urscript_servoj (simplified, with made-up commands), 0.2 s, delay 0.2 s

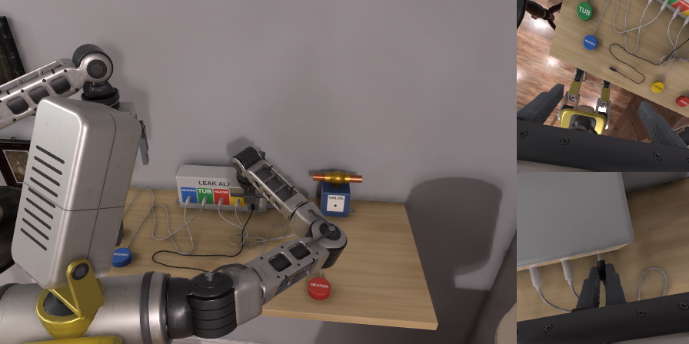R joints 72 57 -60 96 67 -92 45, 529 -333 934, 33 -7 -94, -21 -98 0, 10. L joints 147 2 -103 65 147 -105 65, 340 -33 1232, 0 0 -100, 0 -100 0, 110. Torso joints 347. Base. Camera -438 -265 1698, 83 -7 -56, -10 -99 -2
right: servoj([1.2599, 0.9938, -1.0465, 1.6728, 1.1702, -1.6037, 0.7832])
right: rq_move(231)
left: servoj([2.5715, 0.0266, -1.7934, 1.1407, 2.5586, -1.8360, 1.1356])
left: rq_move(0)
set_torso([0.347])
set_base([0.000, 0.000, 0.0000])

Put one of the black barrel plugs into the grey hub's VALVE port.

right: servoj([1.2750, 0.9434, -1.0520, 1.5733, 1.1520, -1.5912, 0.7319])
right: rq_move(254)
left: servoj([2.5670, 0.0234, -1.7954, 1.1337, 2.5568, -1.8377, 1.1314])
set_base([0.000, 0.000, -0.0005])
